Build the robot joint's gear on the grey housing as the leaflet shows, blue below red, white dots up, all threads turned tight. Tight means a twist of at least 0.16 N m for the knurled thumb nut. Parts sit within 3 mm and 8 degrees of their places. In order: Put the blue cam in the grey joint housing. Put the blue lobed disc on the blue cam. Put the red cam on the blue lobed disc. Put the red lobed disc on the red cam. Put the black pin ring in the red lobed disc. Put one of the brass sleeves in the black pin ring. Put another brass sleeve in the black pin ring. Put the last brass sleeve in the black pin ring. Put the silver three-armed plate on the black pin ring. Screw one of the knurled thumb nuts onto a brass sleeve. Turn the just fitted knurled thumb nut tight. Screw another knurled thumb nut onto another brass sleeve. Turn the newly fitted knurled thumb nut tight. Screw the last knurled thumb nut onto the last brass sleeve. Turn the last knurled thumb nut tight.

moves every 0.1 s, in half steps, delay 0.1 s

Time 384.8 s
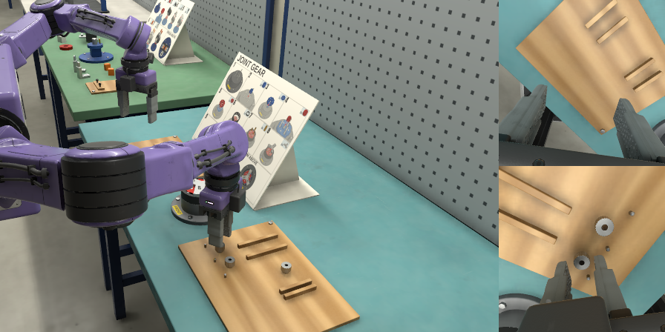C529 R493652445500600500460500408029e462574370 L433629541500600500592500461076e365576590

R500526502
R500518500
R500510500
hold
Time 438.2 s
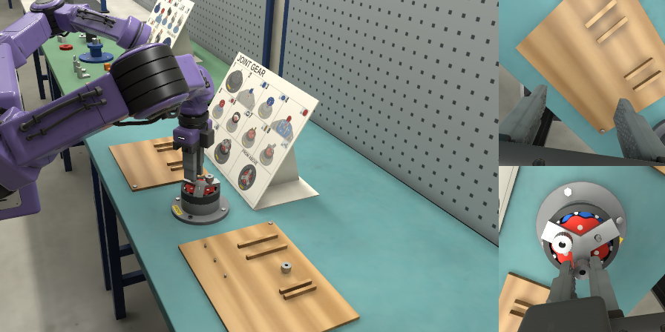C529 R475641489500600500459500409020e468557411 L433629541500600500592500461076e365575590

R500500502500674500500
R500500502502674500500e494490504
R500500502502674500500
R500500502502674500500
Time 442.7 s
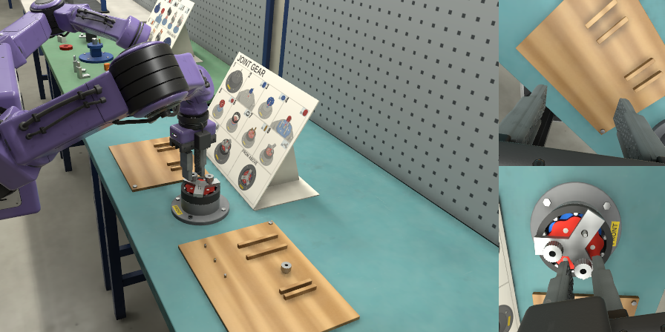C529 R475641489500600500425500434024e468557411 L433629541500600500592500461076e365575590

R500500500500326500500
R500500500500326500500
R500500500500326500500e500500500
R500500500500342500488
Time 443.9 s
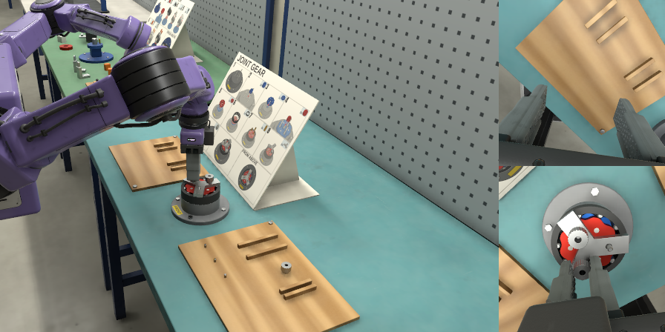C529 R475641489500600500492500400020e469558410 L433629541500600500592500461076e365575590

R498500502500674500500
R498500502500674500500
R500500502500674500500
R500500502500674500500
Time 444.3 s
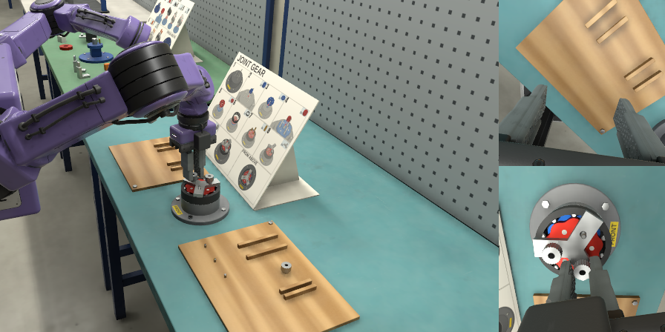C529 R475641489500600500424500435020e468556411 L433629541500600500592500461076e365576590

R500500502500674500500
R500500504500674500500e494488505
R500500504500676500500
R502500504502676500500
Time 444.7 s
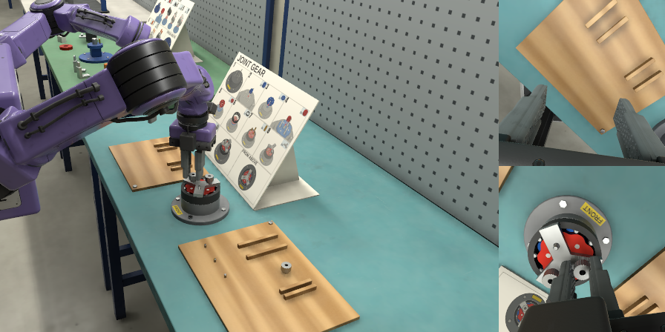C529 R475641489500600500405500530020e467555412 L433629541500600500592500461076e365576590

R502500502502676500500
R502500502502674500500
R502500502500674500500e489484507
R502500502500674500500
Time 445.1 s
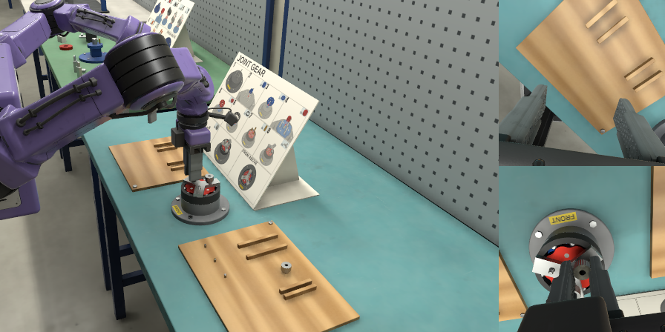C529 R475641489500600500455500589020e467554412 L433629541500600500592500461076e365575590

R502500502500674500500
R502500502500674500500
R502500500500674500500
R502500500500674500500
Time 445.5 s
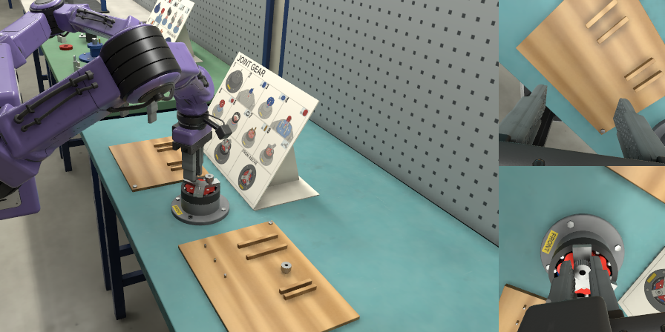C529 R475641489500600500551500586020e465552413 L433629541500600500592500461076e365575590

R502500500500674500500
R502500500500666500500e483478515
R502500500500624500500
R500500500500576500500
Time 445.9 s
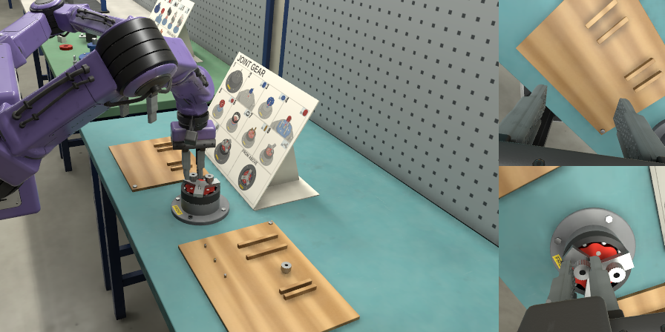C529 R475641489500600500599500514020e463549415 L433629541500600500592500461076e365575590

hold
hold
hold
hold
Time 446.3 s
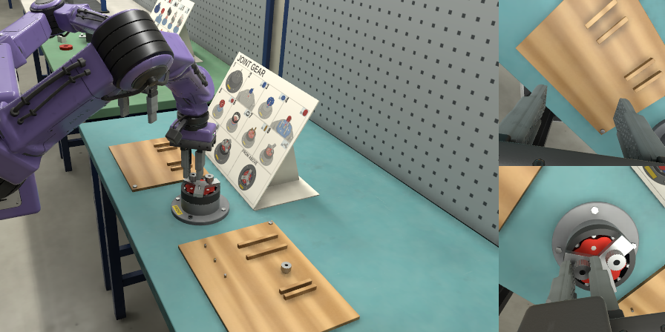C529 R475641489500600501598500482020e462548416 L433629541500600500592500461076e365575590

hold
R500498500498450500510
R500498500500400500505
R500498500500356500500
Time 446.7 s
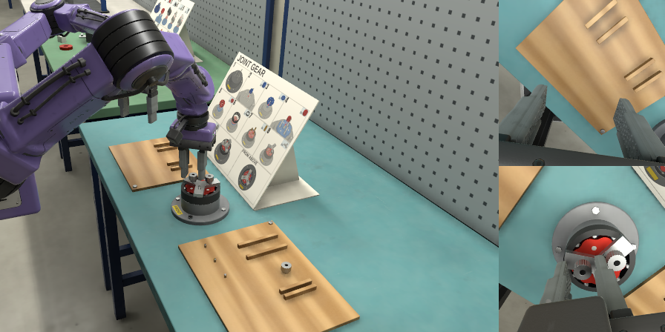C529 R475641489500600500600500490028e462548416 L433629541500600500592500461076e365575590

R500500500500338500500
R500502498500330500500
R500500498500328498500
R500500500500328500500
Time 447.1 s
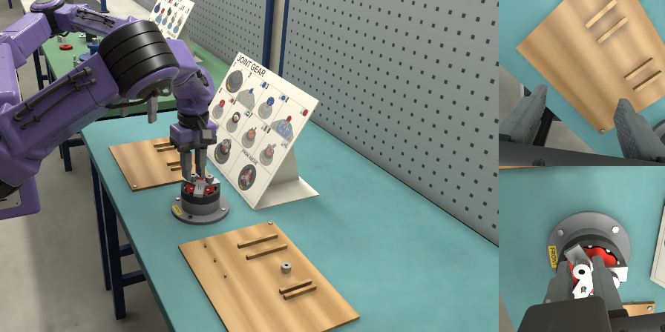C529 R475641489500600500575500566025e464550414 L433629541500600500592500461076e365575590

R500500500500328500500
R500500500500328500500
R500500500500326500500e504508496
R500500500500326500500
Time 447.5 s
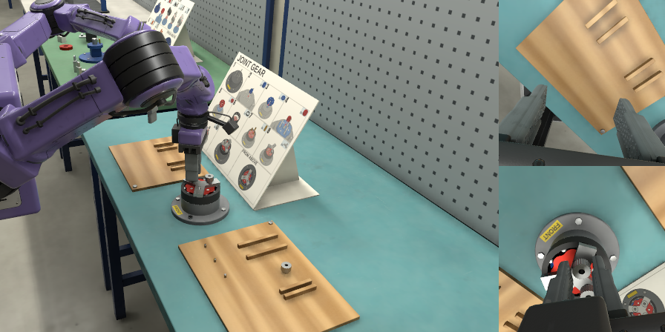C529 R475641489500600500508500600025e466553413 L433629541500600500592500461076e365575590

R500500500500326500500
R500500500500326500500
R500500500500326500500
R500500500500326500500
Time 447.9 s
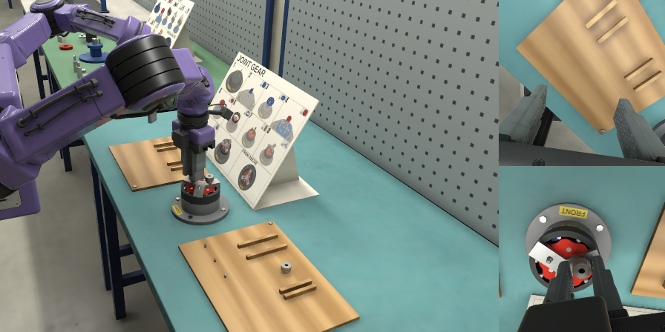C529 R475641489500600500420500559025e467554412 L433629541500600500592500461076e365576590

R500500500500326500500
R500498500500328500500
R500500500500328500500
R500500500500328500500
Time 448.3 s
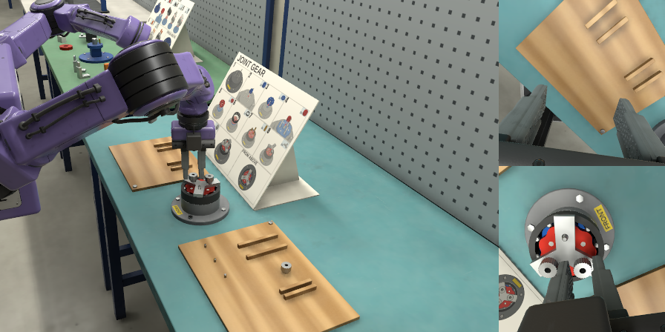C529 R475641489500600500401500485025e468556412 L433629541500600500592500461076e365576590

R500500500500326502500e502502498
R500500500500326500500
R500500500500326500500
R500500500500326500500
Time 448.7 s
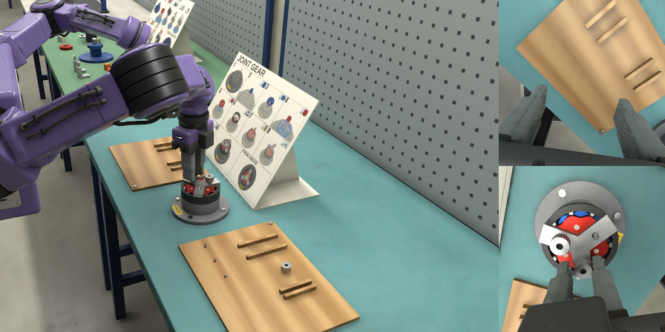C529 R475641489500600500459500409025e468557411 L433629541500600500592500461076e365575590

R500500500500326500500
R500500498500326500500
R500500500500344500475
R498500500500426500500
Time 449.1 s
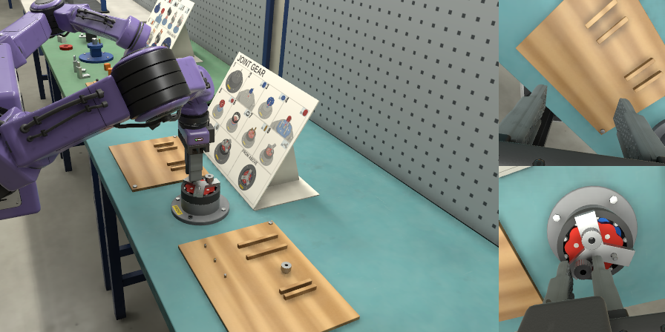C529 R475641489500600500546500411025e469558410 L433629541500600500592500461076e365575590

R500500500500524500500
R500500500500606500500
R500500500500650500500e496492506
R498500500500666500500
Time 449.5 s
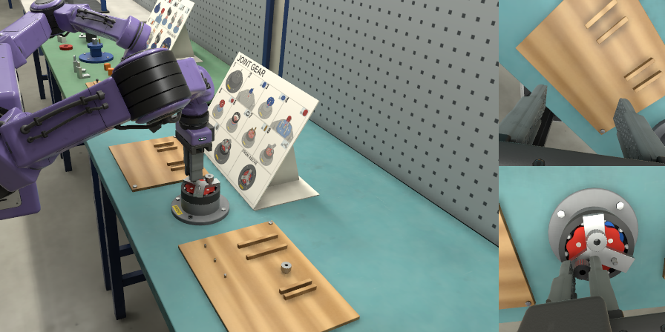C529 R475641489500600500542500409019e469558410 L433629541500600500592500461076e365575590

R498500500500672500500
R498500500500674500500
R498500502500674500500
R498500502500674500500
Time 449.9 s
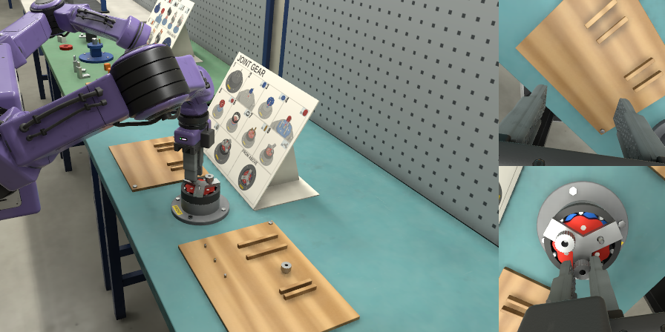C529 R475641489500600500457500410019e468557411 L433629541500600500592500461076e365575590

R500500502500674500500e494490505
R500500502500674500500
R500500502502674500500
R500500502502674500500
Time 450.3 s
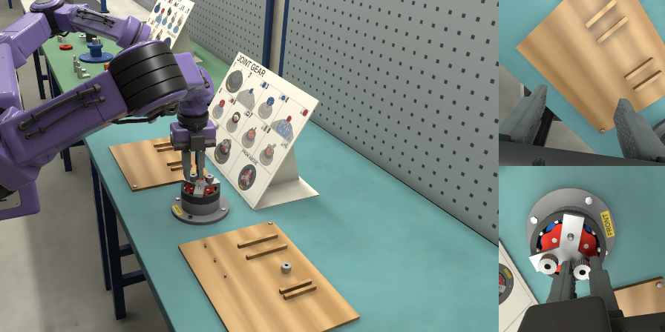C529 R475641489500600499406500467019e468556411 L433629541500600500592500461076e365576590

R500500502502674500500
R500500502502674500500
R502500502500674500500e494488505
R502500502500674500500
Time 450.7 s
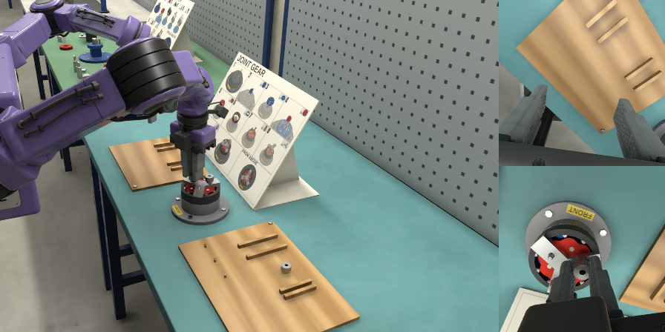C529 R475641489500600500422500562019e467555412 L433629541500600500592500461076e365576590

R502500502500674500500
R502500502500676500500
R502500502500676500500
R502500502500676500500e487482509
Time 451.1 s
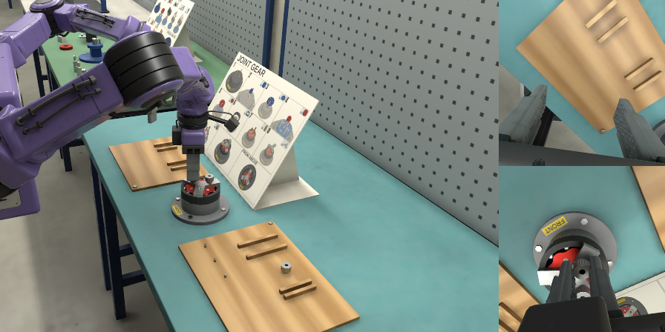C529 R475641489500600500488500599020e466553412 L433629541500600500592500461076e365575590

R500500502500668500500
R500500502500626500500
R500498502500578500500
hold
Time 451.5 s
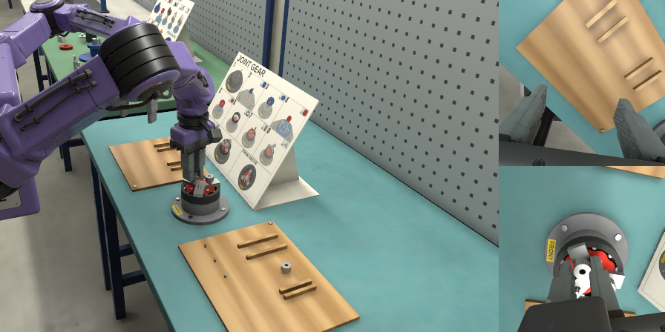C529 R475641489500600500567500575020e465551414 L433629541500600500592500461076e365576590

hold
hold
hold
R500498500500548500500
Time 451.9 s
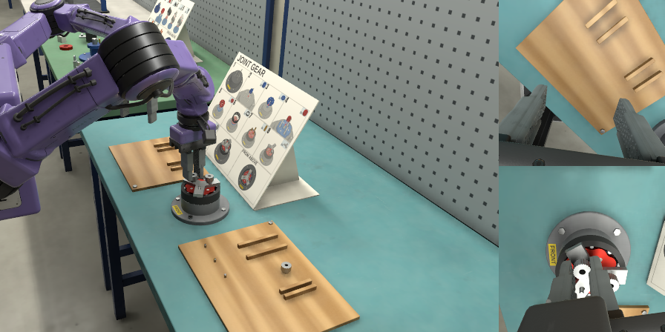C529 R475641489500600500577500563019e464551414 L433629541500600500592500461076e365576590

R500498500500588500500
R500498502500590500500
R500500502500564500500
hold
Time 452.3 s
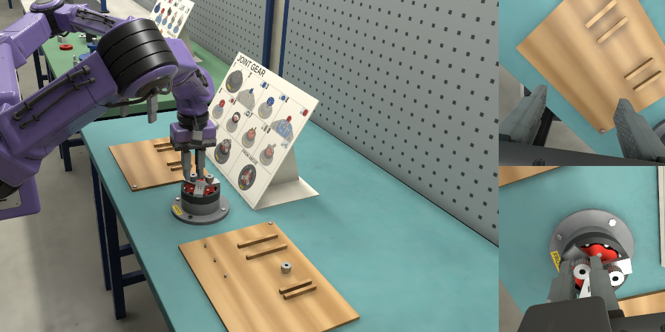C529 R475641489500600500594500533020e464550414 L433629541500600500592500461076e365576590

hold
hold
hold
R502500498500500500510
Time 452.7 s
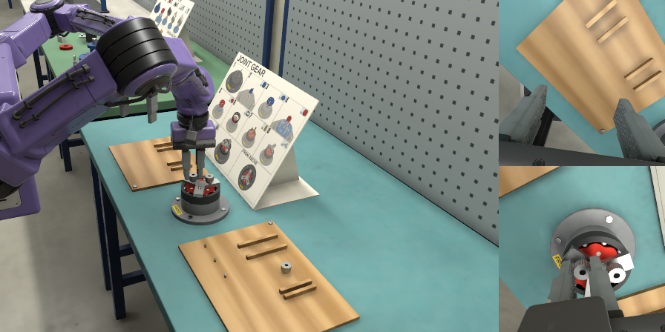C529 R475641489500600500597500525020e464550415 L433629541500600500592500461076e365576590

R502500498500500500506
hold
R500500500
R498496500
R500478500
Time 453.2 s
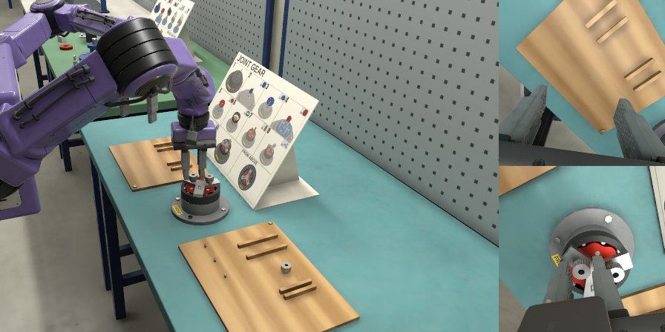C529 R475641489500600500597500525026e464550414 L433629541500600500592500461076e365576590

R502460496500496500500
R515452483500476500500
R529456466500450500500
R544472449500424500500
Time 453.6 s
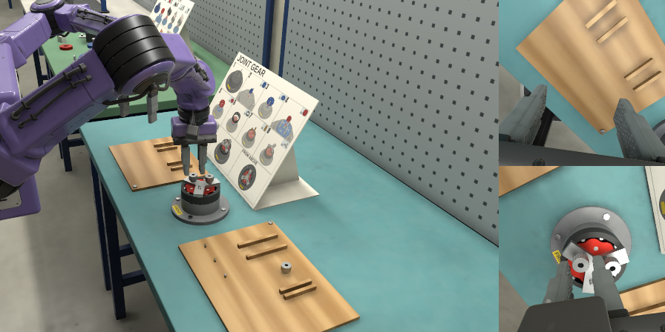C529 R475638489500600500597500526026e463548413 L433629541500600500592500461076e365576590

R557488436500406500503
R564502429500396500500
R566508425500390500500
R566510425500388498500
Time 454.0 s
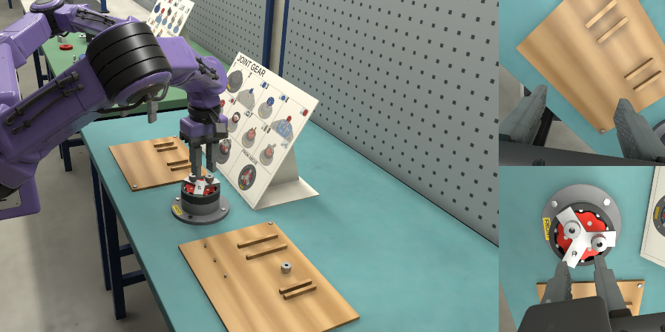C529 R483634481500600501576500565029e463550404 L433629541500600500592500461076e365576590

R564510423498388498500
R566512423498388498500
R566510423498388500500
R566512425500388500500
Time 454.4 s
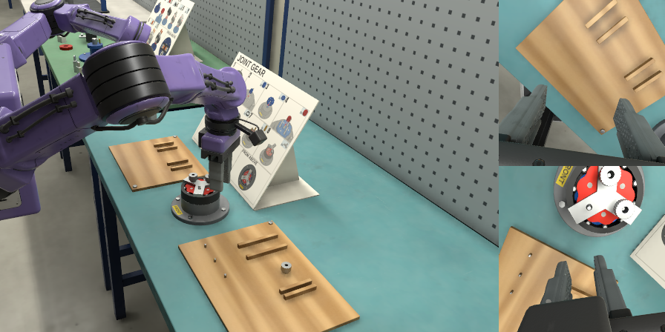C529 R493635469500600500529500596029e464553395 L433629541500600500592500461076e365576590

R566510425500388500500
R566512425500388500500
R566510423500388498500
R566510423498388500500
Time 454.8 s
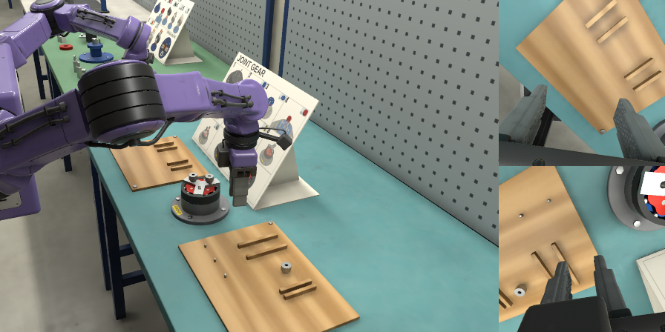C529 R503637458500600501472499596029e464557388 L433629541500600500592500461076e365576590

R566510425500388498500
R566510425498388500500
R566512425500388500500
R564514425500388500500
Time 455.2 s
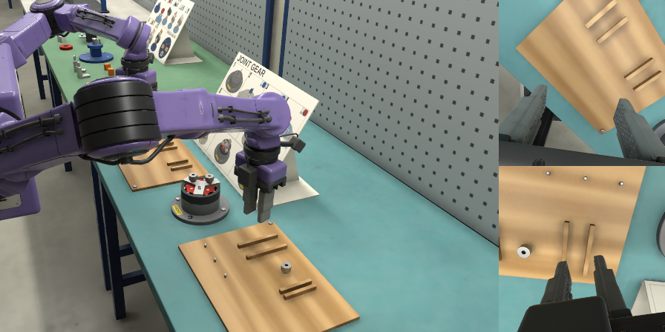C529 R513639447500600500424500565029e464560383 L433629541500600500592500461076e365576590

R562518429500388500500
R555530436500394498500
R546544448500402498500
R533556461500418498500
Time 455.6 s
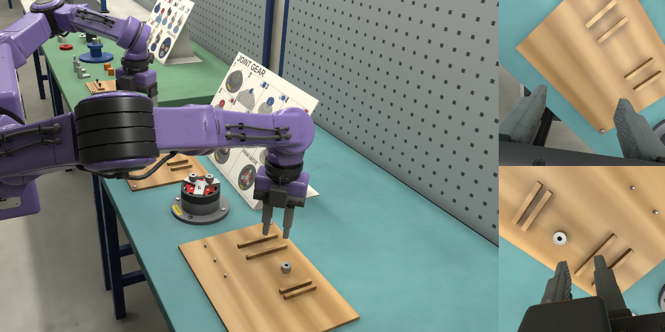C529 R522641436499600500401499513029e464563380 L433629541500600500592500461076e365576590

R524558474500436500500
R513546485498458500500
hold
hold
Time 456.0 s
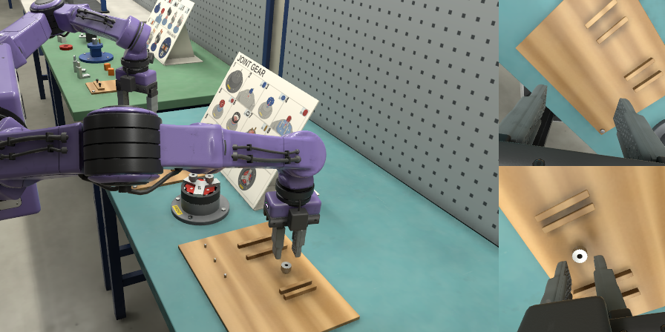C529 R527649431499600500403499476029e466568380 L433629541500600500592500461076e365576590

hold
hold
hold
R500510500
R500520500
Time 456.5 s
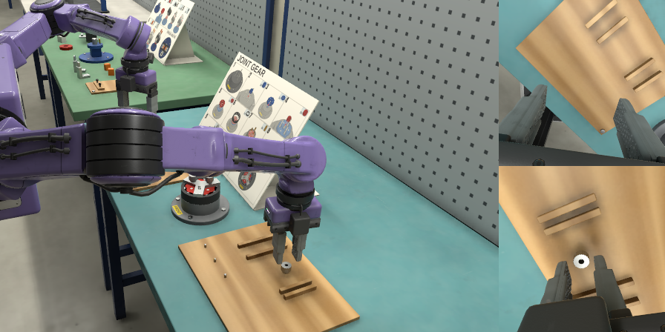C529 R527651431500600499404500472029e466568380 L433629541500600500592500461076e365576590

R500528500
R500530500
R500526500
R500520500
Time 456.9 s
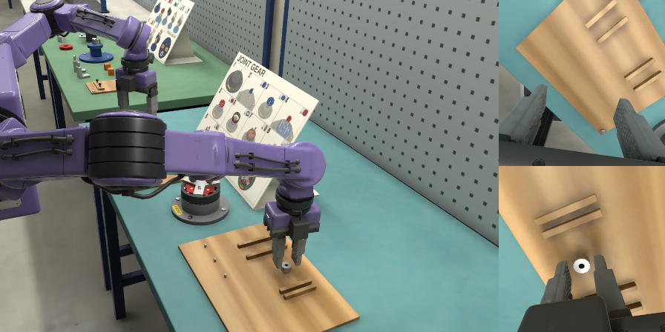C529 R527653431500600499404500472029e467569381 L433629541500600500592500461076e365576590

hold
hold
hold
R500500500502500500486
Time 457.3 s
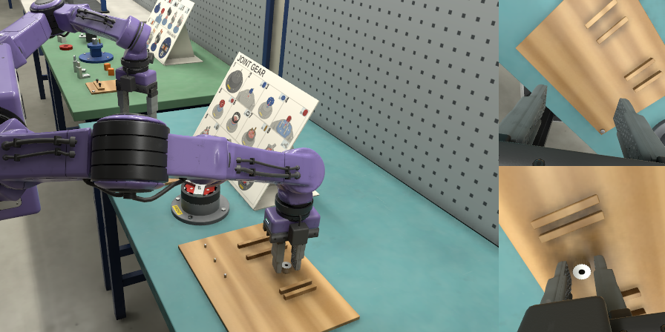C529 R527656431500600499404500472029e468570381 L433629541500600500592500461076e365576590

hold
hold
hold
hold
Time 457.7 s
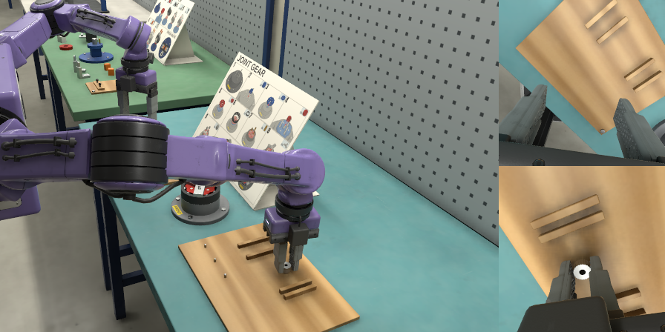C529 R527657431500600500404500472020e467570381 L433629541500600500592500461076e365576590

hold
R500482500498500500490e496486504
R500462500498498500500e492478501
R500430502500484500500e486466499
R498404502500468500500
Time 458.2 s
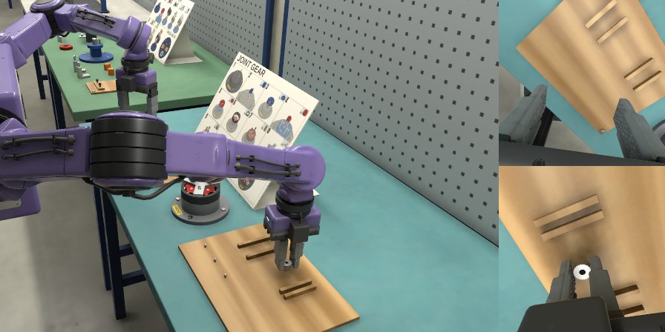C529 R527655431500600500404500471020e467569381 L433629541500600500592500461076e365576590

R489388511500448500500
R478386522500432500500
R456410545500416500500
R436438567500406500500
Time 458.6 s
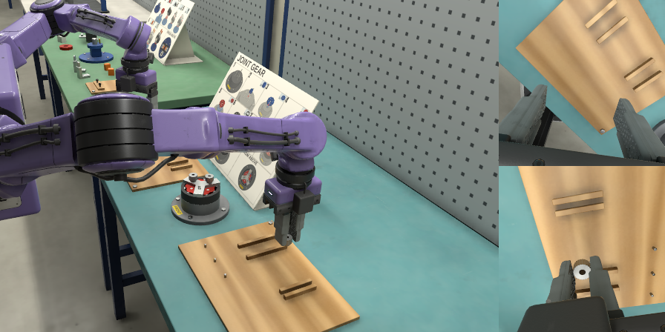C529 R526638433500600500415501448020e464563380 L433629541500600500592500461076e365576590

R417466588498398500500
R406484599498394500500
R399494604500392502500
R395498608500392502500
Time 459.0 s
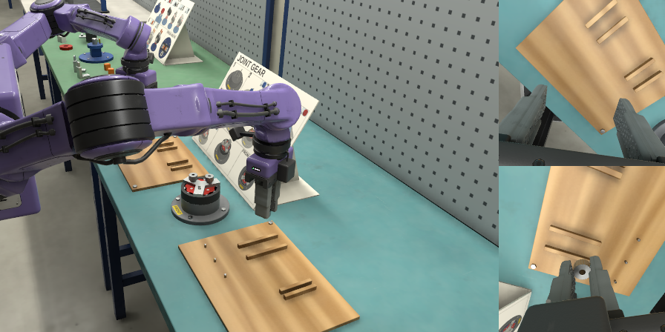C529 R514632445501600500452500412020e462558381 L433629541500600500592500461076e365576590

R395500608500392502500
R395500608500392502500
R395500610500392500500
R395500608502392502500
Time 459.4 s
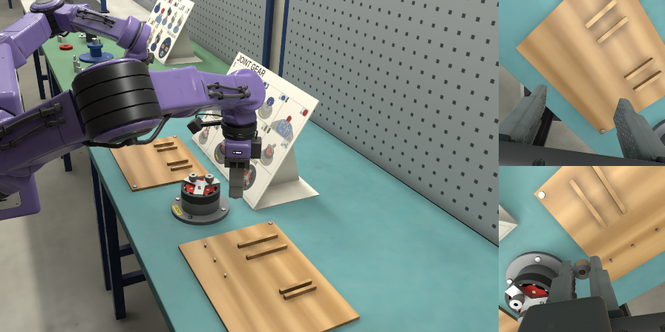C529 R500632459500600499499499400020e463556387 L433629541500600500592500461076e365576590

R399500602502398500500
R408504593502406502500
R430516571502430502500
R454530548500452502500
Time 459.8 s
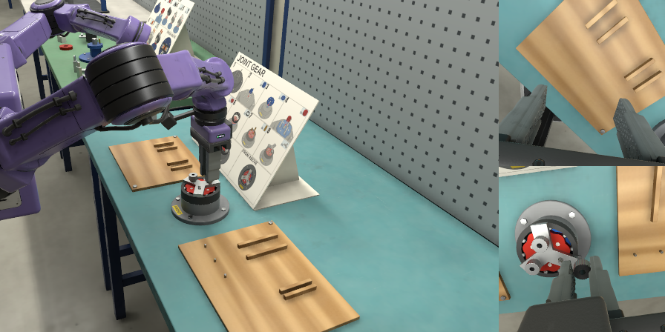C529 R484632476501600500556499417020e465553397 L433629541500600500592500461076e365576590

R476534526
R489530511
R496520504
hold
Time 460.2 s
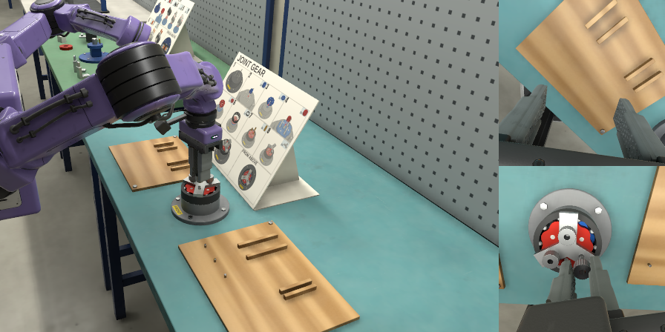C529 R480636481500600499568500426020e466554403 L433629541500600500592500461076e365576590

hold
hold
hold
R500506498500486500500
R500512498500476500500
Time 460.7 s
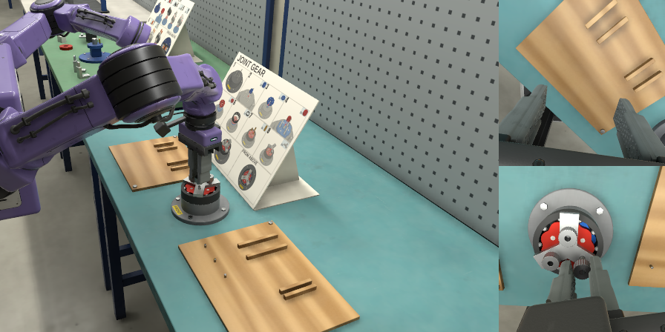C529 R479638481500600500568500427020e467555403 L433629541500600500592500461076e365576590

R500516498500474500500
R500516500500492500500
R500512500500542500500
R500506500500596498500e498494504
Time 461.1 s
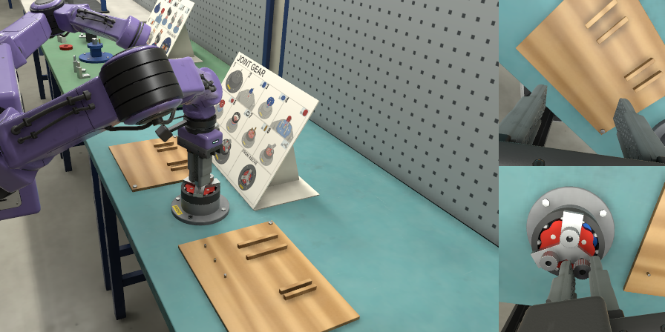C529 R479640481500600499575500434020e467556403 L433629541500600500592500461076e365576590

R500502500500638498500
R500502500500660500500
R500502500500670500500
R500502500500674500500e494490505
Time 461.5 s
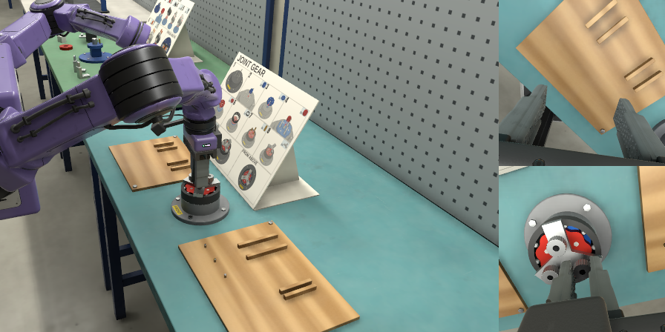C529 R479640481500600500529500404020e467555404 L433629541500600500592500461076e365575590

R500502500500674500500
R500502500500674500500
R500502500500674500500
R500502500500674500500
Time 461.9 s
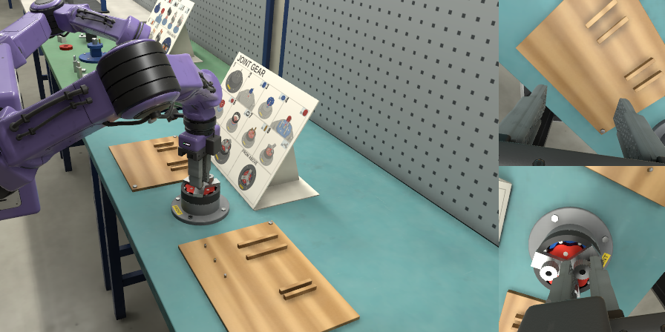C529 R479640481500600500443500418020e466554404 L433629541500600500592500461076e365576590

R500502502500674500500e493488507
R500502502500674500500
R500502502500674500500
R500502502500674500500
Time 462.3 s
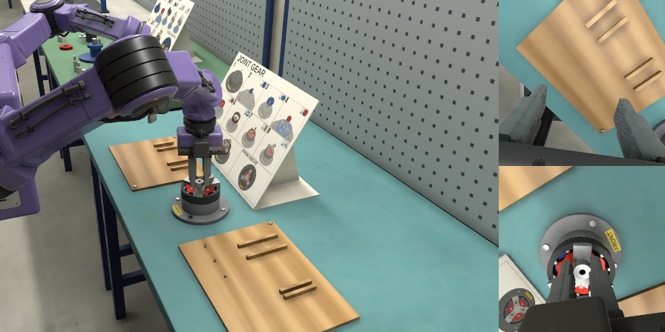C529 R479640481500600500400500493020e465552405 L433629541500600500592500461076e365576590

R500502502500674500500
R502502502500674500500e489484511
R502502502500674500500
R502502502500674500500
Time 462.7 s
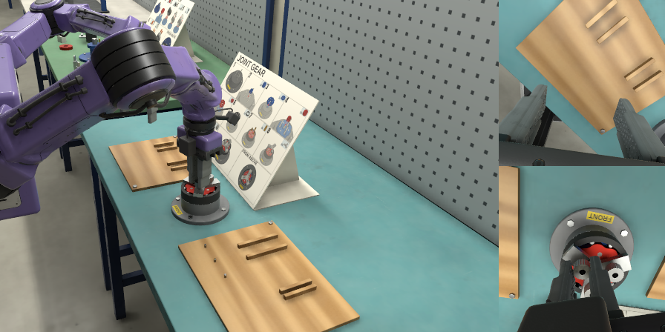C529 R479640481500600500432500574020e464551406 L433629541500600500592500461076e365576590

R502502500500676500500
R502502500500676500500
R502502500500674500500e485478517
R502502500500674500500
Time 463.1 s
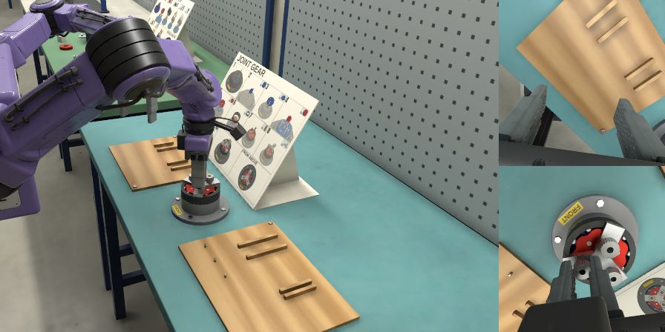C529 R479641481500600500516500599020e462548407 L433629541500600500592500461076e365576590

R502502500500674500500
R502502500500674500500
R502502500500674500500e476474524
R502502500500666500500
